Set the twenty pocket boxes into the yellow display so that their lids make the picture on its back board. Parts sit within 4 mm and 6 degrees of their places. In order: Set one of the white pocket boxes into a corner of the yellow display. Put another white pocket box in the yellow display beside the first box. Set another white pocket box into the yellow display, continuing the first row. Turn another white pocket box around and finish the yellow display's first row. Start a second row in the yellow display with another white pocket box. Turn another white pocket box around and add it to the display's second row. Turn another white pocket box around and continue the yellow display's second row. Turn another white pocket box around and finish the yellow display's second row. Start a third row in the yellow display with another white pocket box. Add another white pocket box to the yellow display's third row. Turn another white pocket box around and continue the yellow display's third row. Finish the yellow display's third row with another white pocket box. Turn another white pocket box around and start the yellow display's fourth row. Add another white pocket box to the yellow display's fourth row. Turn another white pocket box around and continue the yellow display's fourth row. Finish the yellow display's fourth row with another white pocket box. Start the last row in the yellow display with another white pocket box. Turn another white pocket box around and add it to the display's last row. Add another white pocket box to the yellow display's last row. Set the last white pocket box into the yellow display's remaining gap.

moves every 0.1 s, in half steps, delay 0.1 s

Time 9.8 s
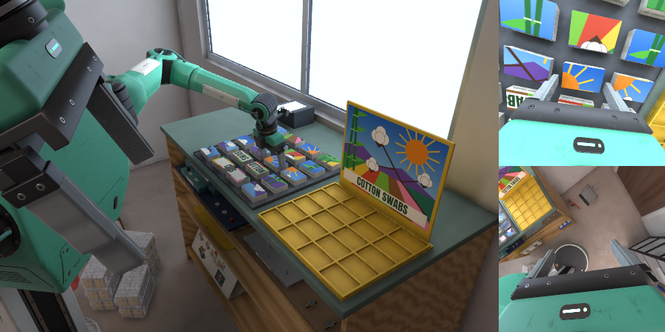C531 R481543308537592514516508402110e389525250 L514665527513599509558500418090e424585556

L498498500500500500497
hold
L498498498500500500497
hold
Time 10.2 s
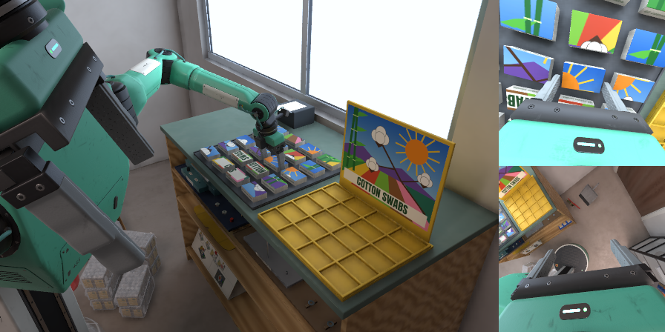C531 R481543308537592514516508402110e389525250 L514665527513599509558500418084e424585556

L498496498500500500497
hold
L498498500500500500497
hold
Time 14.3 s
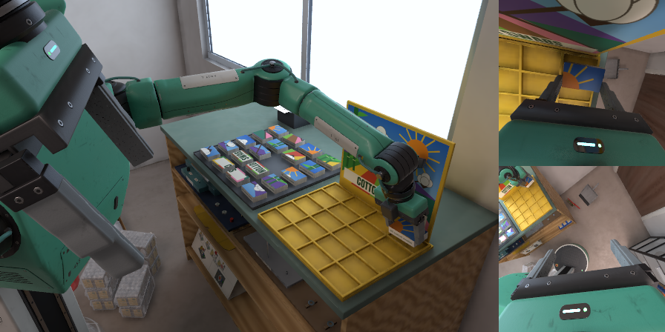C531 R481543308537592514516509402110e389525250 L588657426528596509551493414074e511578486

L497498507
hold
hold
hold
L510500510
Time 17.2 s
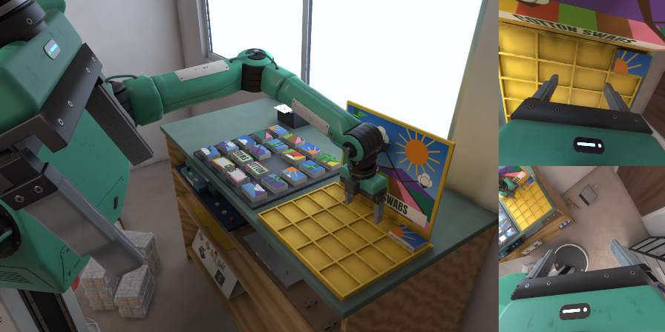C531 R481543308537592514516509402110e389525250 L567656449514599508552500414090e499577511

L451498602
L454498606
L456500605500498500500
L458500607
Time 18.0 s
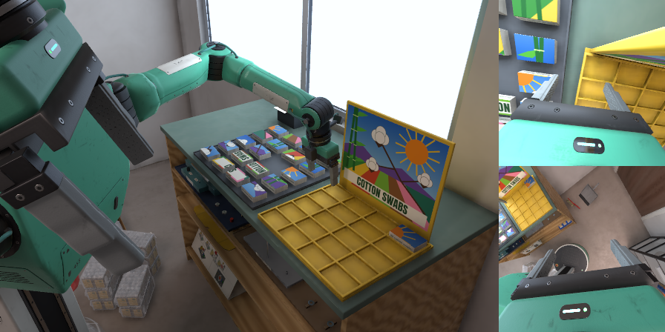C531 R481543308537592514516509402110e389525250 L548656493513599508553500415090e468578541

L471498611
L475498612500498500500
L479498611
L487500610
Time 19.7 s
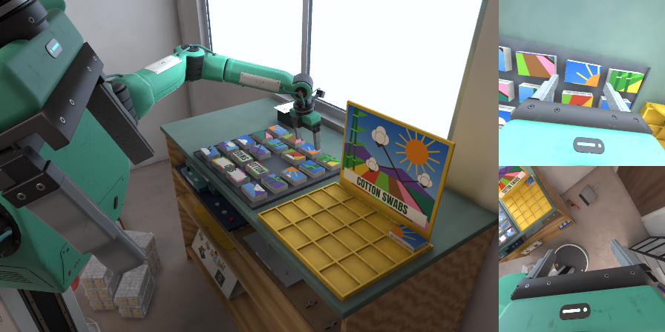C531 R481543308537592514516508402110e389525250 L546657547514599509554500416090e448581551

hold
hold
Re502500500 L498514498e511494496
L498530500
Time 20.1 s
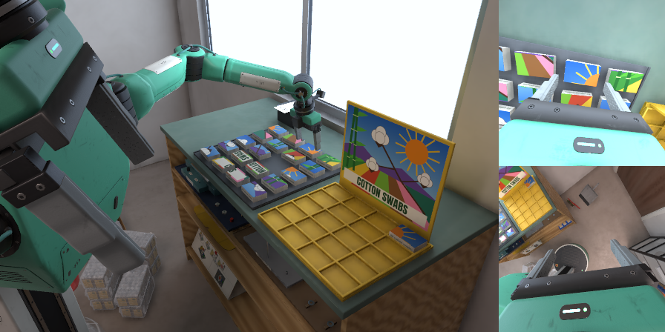C531 R481543308537592514516508402110e389525250 L546658547514599509554500416090e448581551

L500532500500500500500
L500528498
L500514498
L498504498
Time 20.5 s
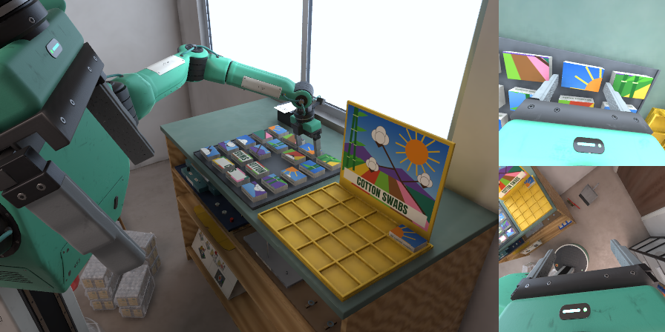C531 R481543308537592514516508402110e390525250 L546665547513599509554500416090e451581550

hold
L496496499500500500497
hold
L498498500500500500497
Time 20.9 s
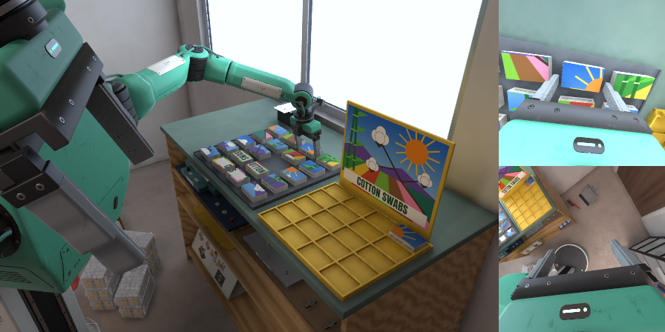C531 R481543308537592514516508402110e389525250 L546665547513599508554500416087e451581550

L500498500500500500497
L500498498500500500497
L498496498500500500497
L498496498500500500497
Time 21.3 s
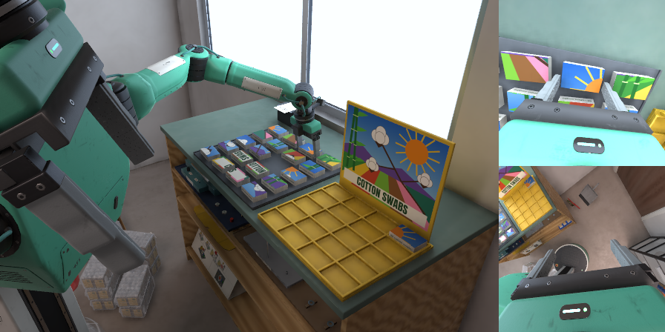C531 R481543308537592514516508402110e389525250 L546665547513599508554500416081e451581550

L498496500500500500497
L498498498500500500497
L498498498500500500497
L498498498500500500497
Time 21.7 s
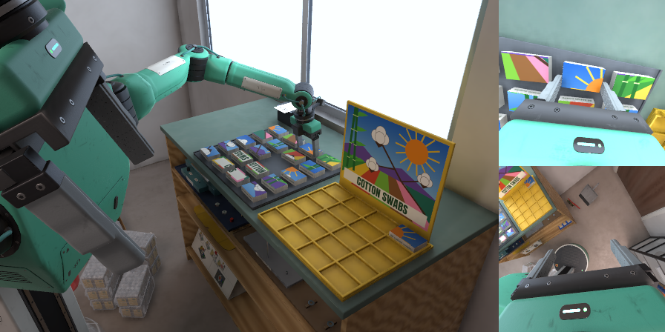C531 R481543308537592514516508402110e389525250 L546665547513599508554500416076e451581550

L498496500500500500497
hold
L498496498502500498497
L498494498
L497476496500500500500
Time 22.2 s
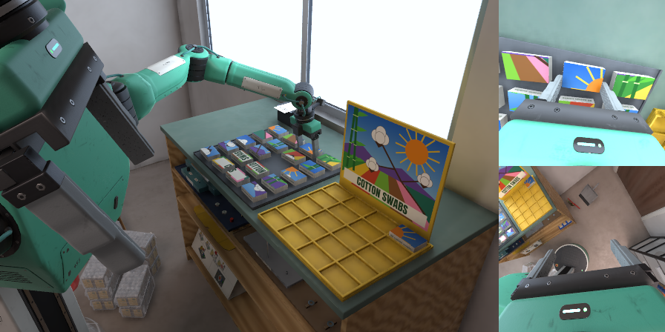C531 R481543308537592514516508402110e389525250 L546665547513599509554500416075e451581550

L493456493
L482452479
L471460461500500498500
L468472435499500496500
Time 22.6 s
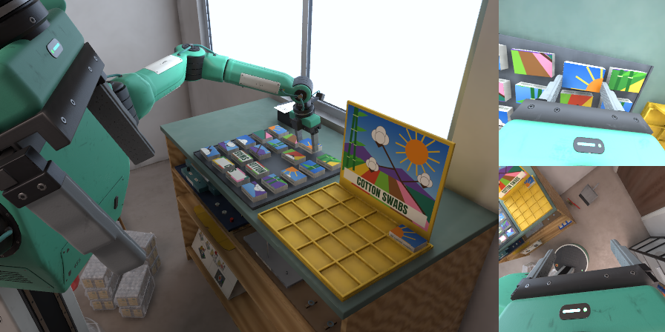C531 R481543308537592514516508402110e390525250 L545658545513599508554500416074e448581551

L474484411499500496500
L488492399499502496500
L500496394499502496500
L507498393497500496500
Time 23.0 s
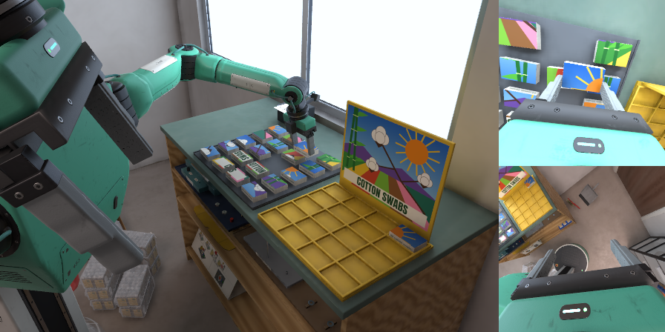C531 R481543308537592514516508402110e390525250 L540654528516598508554498416074e445581552

L512498394497500494500e549490481
L516498396e559484475
L520498395499502496500
L526498396499502494500
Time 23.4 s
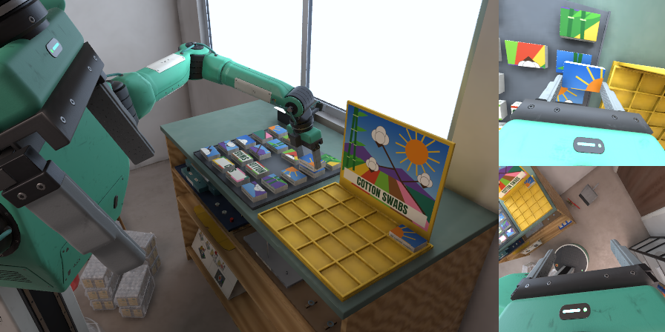C531 R481543308537592514516508402110e390525250 L542654506519598507554496416074e454579549

L529498397
L531498399497500496500
L535496400497500494500
L537496402499500494500e577490444
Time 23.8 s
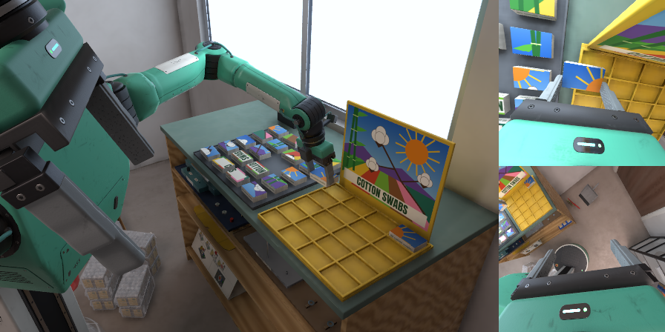C531 R481543308537592514516508402110e389525250 L548655485522597506553494415074e469578541

L541496401499502494500e578490437
L546498404e572492436
L551498408497500496500e573498428
L558498413499500494500
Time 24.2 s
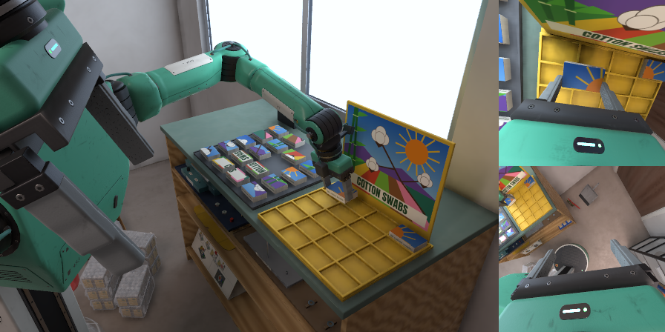C531 R481543308537592514516508402110e389525250 L557654464525597506552491415074e485576528

L563498420499502494500
L567504441499502494500
L565506464
L549506487
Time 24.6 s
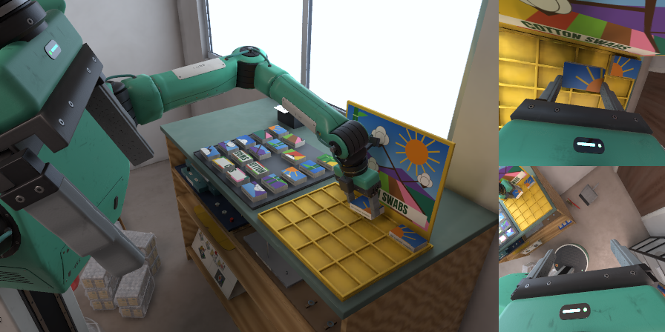C531 R481543308537592514516509402110e389525250 L571655448528596505551489415074e498577513

L531502503
L514502508500500498500
hold
L498498502500500498500
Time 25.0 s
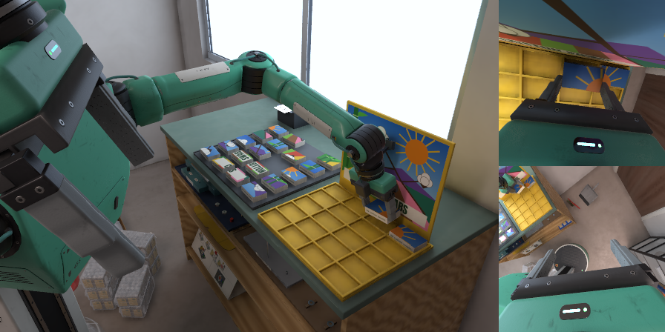C531 R481543308537592514516509402110e389525250 L579656446529596505551489415074e501578508

hold
L498500502
L501514504
L505528505
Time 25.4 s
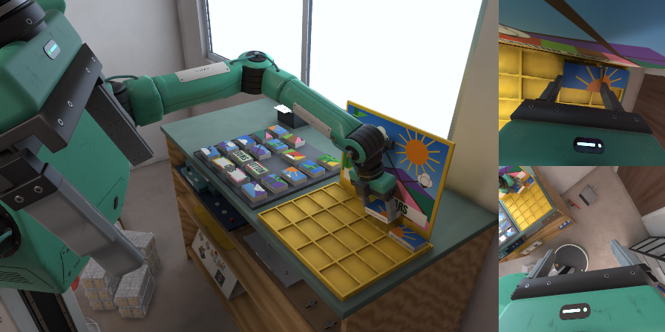C531 R481543308537592514516509402110e389525250 L579656446530595505551488415074e501578509

L505526503
L500516502
L494508501
L490506502498500502500
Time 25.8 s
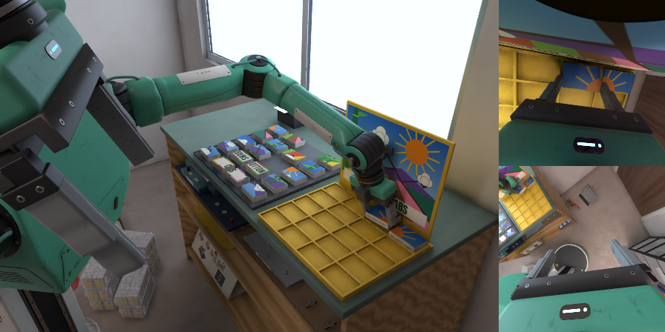C531 R481543308537592514516509402110e389525250 L580662447529595505551488415074e501581508

L494508503492502514500
L500508502487504521516
L500506502491502516500
hold
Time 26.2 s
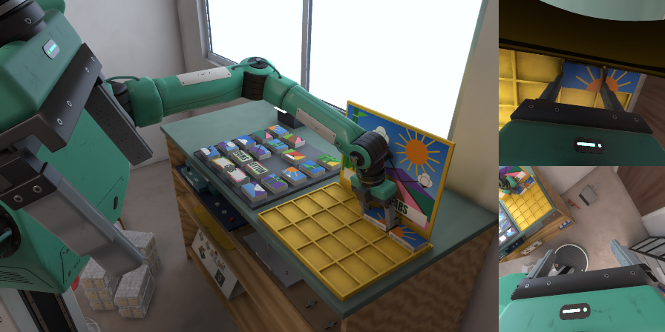C531 R481543308537592514516509402110e389525250 L579664447522598500551488415078e502583507

hold
L498494500500500500500
L496482503
L493468507
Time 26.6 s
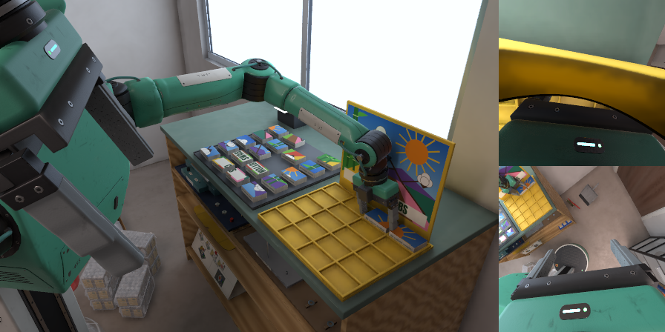C531 R481543308537592514516509402110e389525250 L580664447519598498551489415090e502583507

L480464524e486478523
L465470545
L449480566502500502500
L437490582
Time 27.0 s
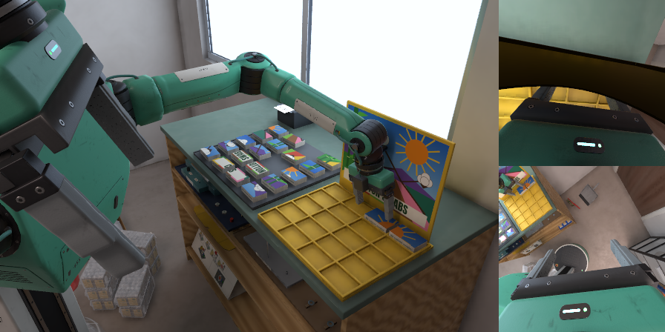C531 R481543308537592514516509402110e389525250 L576657452519598498551489415090e498579513

L433494591
L431498591502500502500
L429500592
L429498592502502502500
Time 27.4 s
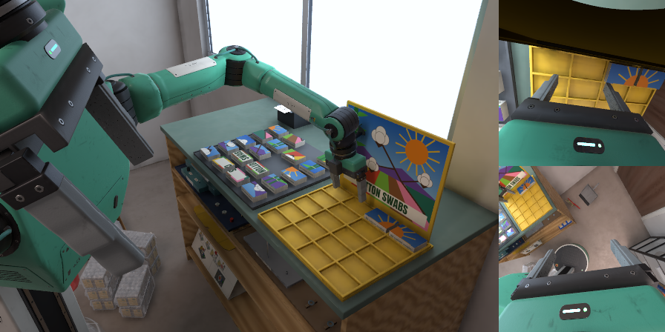C531 R481543308537592514516509402110e389525250 L562656470518598500551490415090e484578529

L429498594502502502500
L429500592502500502500
L429500592502500502500
L429498592503500504500
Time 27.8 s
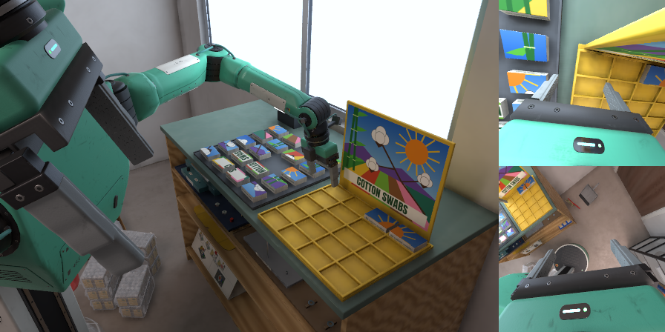C531 R481543308537592514516509402110e389525250 L548656490517598501551492414090e466580543

L429498592
L429498590504500501500
L429498592504500501500
L429498592
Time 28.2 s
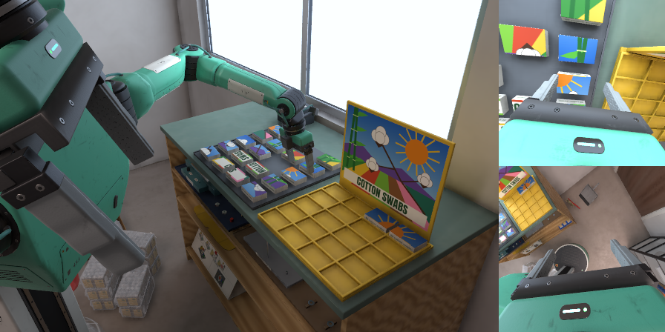C531 R481543308537592514516509402110e389525250 L533656509516599503550494414090e445581552

L429498592502500502500e401516515
L429500592e404520509
L429498590502500502500e408520506
L429498590502500502500e411512502
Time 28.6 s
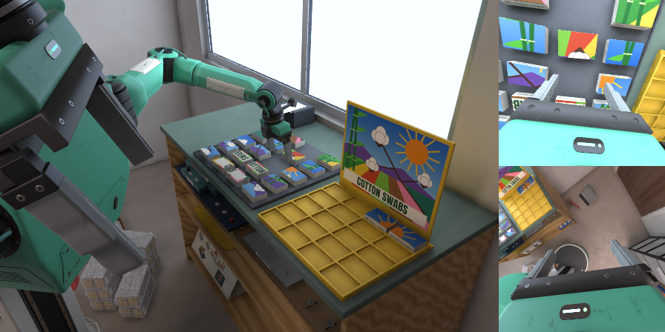C531 R481543308537592514516509402110e390525250 L518656529516599504550496414090e423585556

L427500592505500503500e412516497
L429498592
L429498590502500502500
L429500590502500502500
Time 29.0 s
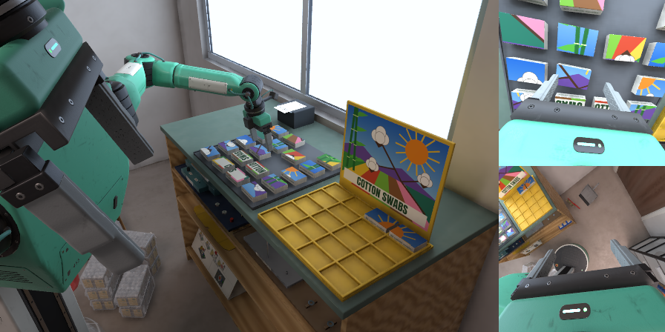C531 R481543308537592514516508402110e390525250 L504656548515599506550498413090e405588556

L435502581502500502500
L445502569502500502500e456508490
L462502549
L475502531
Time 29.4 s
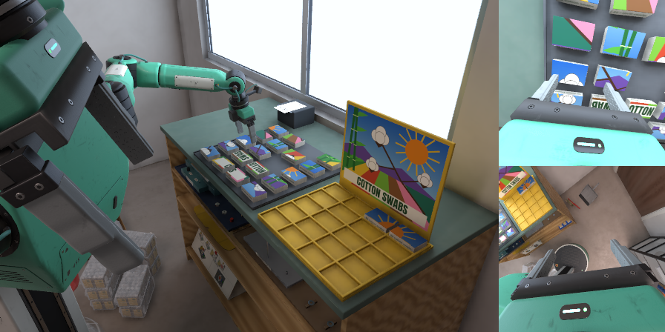C531 R481543308537592514516508402110e390525250 L491657565514599507550499413090e392589553

L488500512502500500500
hold
L498498498
hold
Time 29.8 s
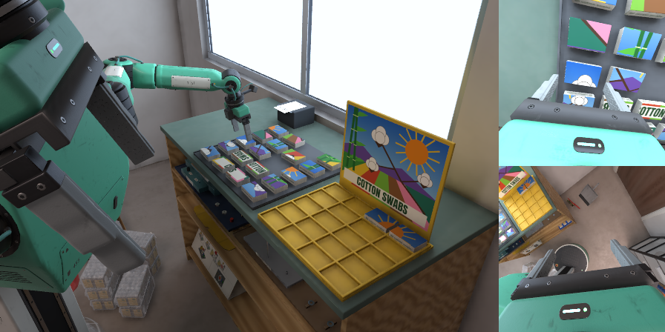C531 R481543308537592514516508402110e390525250 L487658569514599507550500413090e389589553

L498500498
L498512498
L498526498
L500530498
L498526498e506506501
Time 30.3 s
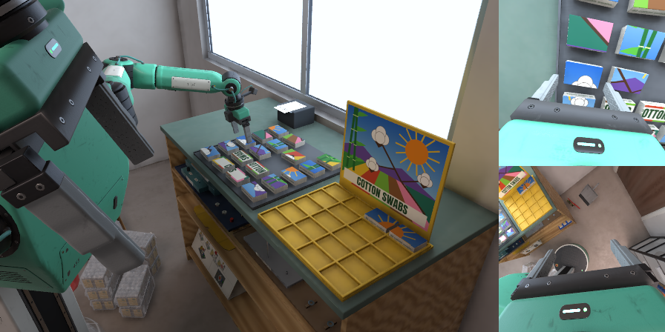C531 R481543308537592514516508402110e390525250 L487661569514599508550500413090e390589553

L498514498
hold
L498498498
L498498498500500500497
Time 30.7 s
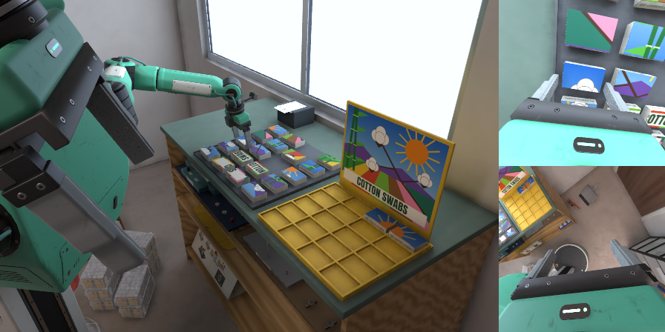C531 R481543308537592514516508402110e390525250 L487665569514599508550500413090e390589553

hold
L500498498500500500497
L498496498500500500497
L498496498500500500497
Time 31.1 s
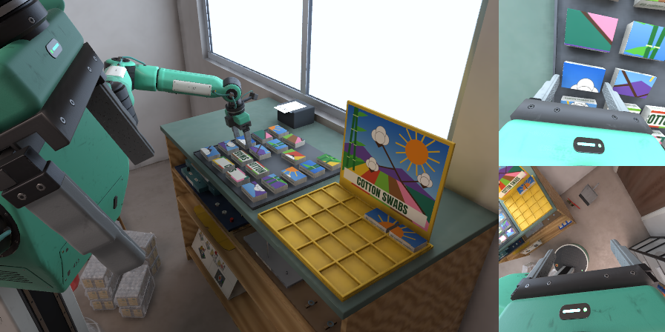C531 R481543308537592514516508402110e390525250 L487665569513599507550500413084e390589553

L498498498500500500497
L498498500500500500497
L498498500502500500497
L500498498502500500497
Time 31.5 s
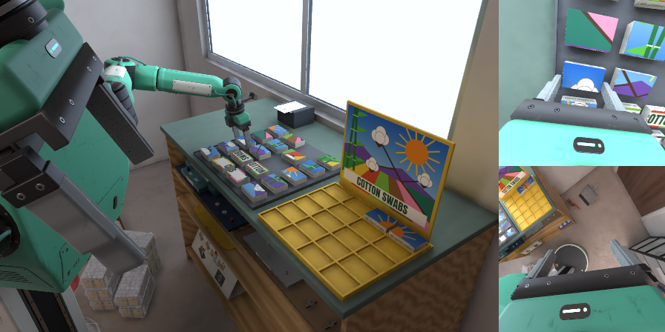C531 R481543308537592514516508402110e390525250 L487665569513599507550500413078e391589553

L500498498500500500497
L498496498500500500497
L498496500500500500497
hold
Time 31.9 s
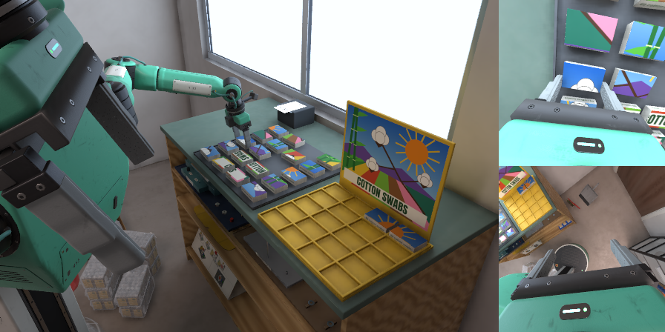C531 R481543308537592514516508402110e390525250 L487665569513599508550500413075e391589553

L498498498500500500497
L498494498
L499476496
L503458491500500498500
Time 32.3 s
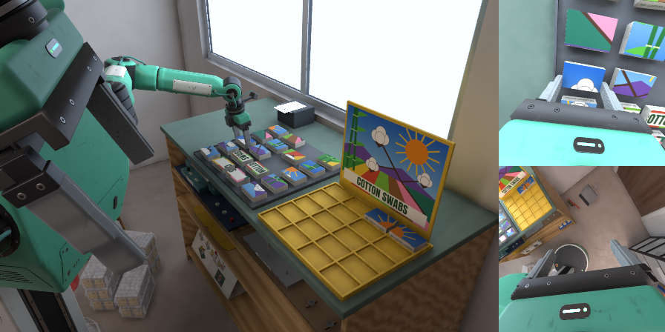C531 R481543308537592514516508402110e390525250 L487664569513599508550500413074e391589553

L514454477
L530460460500498498500e519502505
L546474439500500498500e534504508
L558486425499500496500e546502510
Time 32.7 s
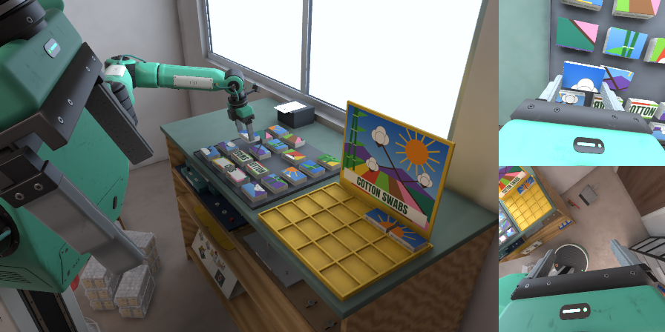C531 R481543308537592514516508402110e390525250 L492655563514599508551499414074e392588553

L562492416499500496500
L564496414499500496500
L564496414499500494500
L565496411
